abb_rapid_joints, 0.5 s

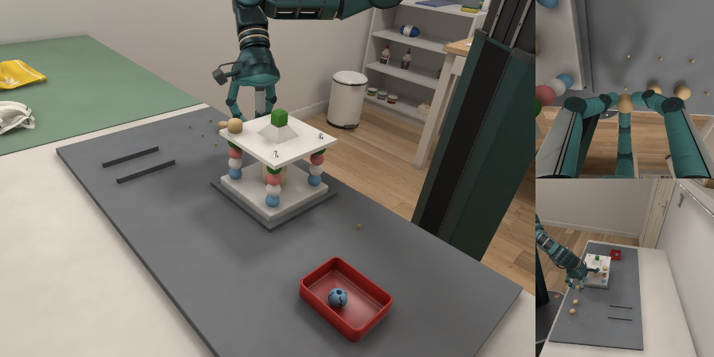R joints -5 17 72 39 -96 80, 450 100 79, 0 0 -100, 28 -96 0, 20, tips 0 -18 152, 16 9 151, -16 9 152. Torso joints 836. Base. Camera 425 835 429, -1 -83 -56, -100 -2 5
MoveAbsJ [-4.9,16.5,71.6,39.1,-95.9,80.1], vmax, fine, tool0;
g_MoveTo 20.1;
Set_thumb [0.0,-18.0,151.5];
Set_index [16.2,9.4,151.3];
Set_middle [-15.9,9.2,151.7];
Set_torso [836.3];
Set_base [0.0,0.0,0.0];

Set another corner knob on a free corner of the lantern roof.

MoveAbsJ [-11.0,14.6,93.2,42.6,-111.0,93.0], vmax, fine, tool0;
g_MoveTo 5.5;
Set_thumb [0.0,-5.2,144.8];
Set_index [-0.6,-1.0,141.5];
Set_middle [1.2,-0.9,142.4];
Set_base [0.1,0.0,0.0];
